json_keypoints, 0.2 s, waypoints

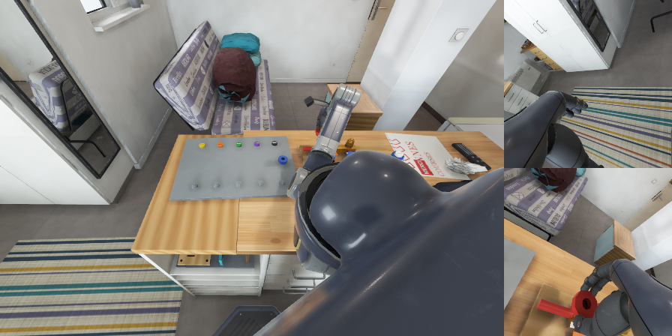R 352 -730 1051, 0 1 -100, 56 -83 -1, 33, tips 15 22 124, 24 69 125, 6 71 125, -11 43 56, -22 42 51. L 422 329 1065, 0 0 -100, -100 0 0, 96, tips 15 12 123, 21 -106 124, 4 -106 125, -13 -107 122, -28 -104 102. Base. Head -45 48. Camera 89 -56 1549, 47 -47 -74, -71 -71 0
{"right": {"points": [352.3, -730.1, 1171.5, 337.1, -707.5, 1051.6, 366.8, -751.5, 1051.3], "thumb": [15.1, 22.0, 124.3], "index": [23.8, 69.4, 125.2], "middle": [6.0, 70.7, 125.2], "ring": [-10.5, 43.1, 55.7], "little": [-22.1, 42.0, 50.8]}, "left": {"points": [422.1, 329.1, 1185.1, 363.8, 329.0, 1065.2, 479.8, 329.0, 1065.0], "thumb": [15.0, 12.0, 123.1], "index": [21.1, -105.7, 124.2], "middle": [4.0, -106.2, 125.3], "ring": [-12.5, -106.9, 121.5], "little": [-28.1, -104.4, 102.2]}, "base": [0.0, 0.0, 0.000], "head": [-0.784, 0.837]}

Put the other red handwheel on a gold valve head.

{"right": {"points": [317.1, -764.2, 1181.5, 306.8, -748.6, 1061.4, 326.5, -781.2, 1061.5], "thumb": [16.2, 39.1, 120.1], "index": [22.7, 61.2, 123.4], "middle": [6.4, 62.4, 122.0], "ring": [-10.7, 43.4, 55.5], "little": [-21.7, 41.9, 50.8]}, "left": {"points": [422.0, 329.2, 1185.1, 363.8, 329.1, 1065.2, 479.8, 329.1, 1065.0]}, "base": [0.1, 0.0, 0.001], "head": [-0.771, 0.833]}
